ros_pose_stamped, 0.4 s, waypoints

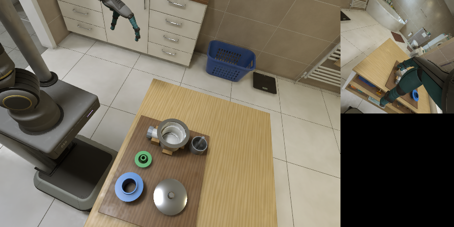R 246 320 313, 0 0 -100, 100 0 0, 81, tips 13 -10 103, 18 89 104, 3 90 105. Base. Camera 567 -187 698, -10 56 -82, 92 37 14
pose: {position: {x: 0.2462, y: 0.3202, z: 0.3134}, orientation: {x: 0.707, y: 0.707, z: 0.000, w: 0.001}}
gripper: {position: 0.0806}
thumb: {thumb_x: 0.0126, thumb_y: -0.0103, thumb_z: 0.1033}
index: {index_x: 0.0178, index_y: 0.0889, index_z: 0.1043}
middle: {middle_x: 0.0034, middle_y: 0.0895, middle_z: 0.1053}
base: {forward: 0.0000, left: 0.0000, turn_left: 0.000}

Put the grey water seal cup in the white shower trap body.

pose: {position: {x: 0.3102, y: 0.2958, z: 0.2932}, orientation: {x: 0.707, y: 0.707, z: 0.000, w: 0.001}}
gripper: {position: 0.0558}
thumb: {thumb_x: 0.0127, thumb_y: 0.0066, thumb_z: 0.1045}
index: {index_x: 0.0177, index_y: 0.0718, index_z: 0.1055}
middle: {middle_x: 0.0034, middle_y: 0.0721, middle_z: 0.1053}
base: {forward: 0.0001, left: 0.0001, turn_left: 0.000}
